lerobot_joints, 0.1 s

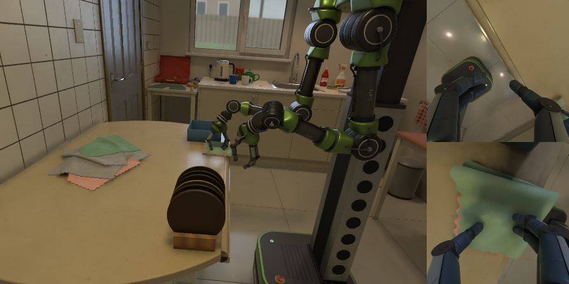R joints 0 -2 99 16 -60 154, 515 -198 800, 0 0 -100, -93 -38 1, 50, tips 0 -34 146, 12 33 146, -12 33 147. L joints 6 -19 130 32 -75 138, 409 183 907, 11 -9 -99, 78 -61 14, 40, tips 0 29 146, 12 -28 146, -12 -28 146. Torso joints 656. Base. Camera 490 1119 1342, 3 -93 -36, -100 -6 6
{"right_j1.pos": 0.5, "right_j2.pos": -2.0, "right_j3.pos": 98.6, "right_j4.pos": 16.3, "right_j5.pos": -60.1, "right_j6.pos": 153.9, "right_grip.pos": 39, "right_thumb_x.pos": 0.0, "right_thumb_y.pos": -34.1, "right_thumb_z.pos": 145.8, "right_index_x.pos": 11.5, "right_index_y.pos": 32.8, "right_index_z.pos": 146.5, "right_middle_x.pos": -11.5, "right_middle_y.pos": 32.6, "right_middle_z.pos": 146.6, "left_j1.pos": 5.6, "left_j2.pos": -18.6, "left_j3.pos": 129.6, "left_j4.pos": 32.1, "left_j5.pos": -74.6, "left_j6.pos": 138.2, "left_grip.pos": 31, "left_thumb_x.pos": 0.0, "left_thumb_y.pos": 28.7, "left_thumb_z.pos": 145.5, "left_index_x.pos": 11.5, "left_index_y.pos": -28.0, "left_index_z.pos": 146.3, "left_middle_x.pos": -11.5, "left_middle_y.pos": -27.9, "left_middle_z.pos": 146.2, "t1.pos": 656.4, "forward.pos": 0.0, "left.pos": 0.0, "turn_left.pos": 0.0}

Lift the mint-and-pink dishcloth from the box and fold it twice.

{"right_j1.pos": 0.5, "right_j2.pos": -2.0, "right_j3.pos": 98.8, "right_j4.pos": 16.3, "right_j5.pos": -60.3, "right_j6.pos": 154.0, "right_grip.pos": 39, "right_thumb_x.pos": 0.0, "right_thumb_y.pos": -34.4, "right_thumb_z.pos": 145.6, "right_index_x.pos": 11.5, "right_index_y.pos": 32.5, "right_index_z.pos": 146.5, "right_middle_x.pos": -11.5, "right_middle_y.pos": 31.5, "right_middle_z.pos": 146.6, "left_j1.pos": 5.6, "left_j2.pos": -18.5, "left_j3.pos": 129.6, "left_j4.pos": 32.1, "left_j5.pos": -74.6, "left_j6.pos": 138.3, "left_grip.pos": 31, "left_thumb_x.pos": 0.0, "left_thumb_y.pos": 28.9, "left_thumb_z.pos": 145.6, "left_index_x.pos": 11.5, "left_index_y.pos": -28.0, "left_index_z.pos": 146.2, "left_middle_x.pos": -11.5, "left_middle_y.pos": -28.1, "left_middle_z.pos": 146.1, "t1.pos": 656.2, "forward.pos": -0.1, "left.pos": 0.0, "turn_left.pos": 0.0}
